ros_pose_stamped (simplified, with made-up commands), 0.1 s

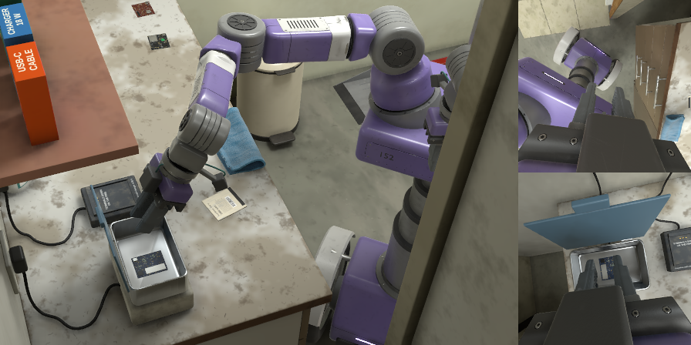R 584 -472 1038, 37 -39 -84, -73 -69 0, 27. L 262 0 1077, 0 0 -100, 42 -91 0, 27. Camera 1368 25 2164, -64 -23 -74, -37 93 4
right_pose: {position: {x: 0.5836, y: -0.4722, z: 1.0381}, orientation: {x: 0.881, y: -0.380, z: 0.258, w: 0.112}}
right_gripper: {position: 0.0268}
left_pose: {position: {x: 0.2619, y: 0.0003, z: 1.0773}, orientation: {x: 0.977, y: 0.215, z: 0.000, w: 0.001}}
left_gripper: {position: 0.0274}

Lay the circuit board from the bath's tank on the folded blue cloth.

right_pose: {position: {x: 0.5739, y: -0.4613, z: 1.0151}, orientation: {x: 0.895, y: -0.389, z: 0.199, w: 0.089}}
left_pose: {position: {x: 0.2620, y: 0.0001, z: 1.0769}, orientation: {x: 0.977, y: 0.215, z: 0.000, w: 0.001}}
